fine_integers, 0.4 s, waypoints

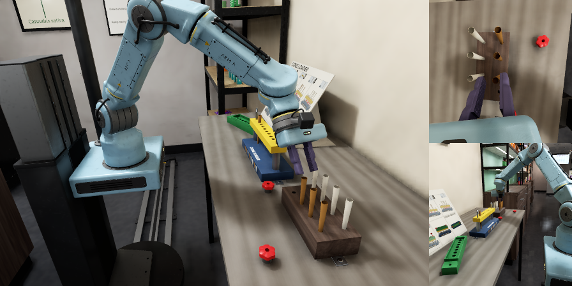R 529 -429 142, 12 -55 -82, -98 -22 0, 25. Base. Camera 295 -897 428, 10 91 -40, 99 -12 -4
52883,-42936,14229,21008,-16758,6516,2513,0,0,0

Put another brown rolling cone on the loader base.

53530,-42796,11412,21009,-16758,6514,2513,-2,17,0
